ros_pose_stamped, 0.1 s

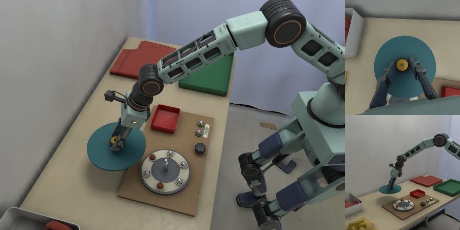R 760 17 147, 42 2 -91, 3 -100 0, 43. Base. Camera 664 577 900, -10 -65 -75, -99 10 5
pose: {position: {x: 0.7605, y: 0.0169, z: 0.1472}, orientation: {x: -0.977, y: -0.016, z: -0.214, w: 0.005}}
gripper: {position: 0.0430}
base: {forward: 0.0000, left: 0.0000, turn_left: 0.000}

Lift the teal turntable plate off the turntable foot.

pose: {position: {x: 0.8061, y: 0.0016, z: 0.1352}, orientation: {x: -0.975, y: -0.004, z: -0.223, w: -0.001}}
gripper: {position: 0.0302}
base: {forward: -0.0001, left: -0.0001, turn_left: 0.000}
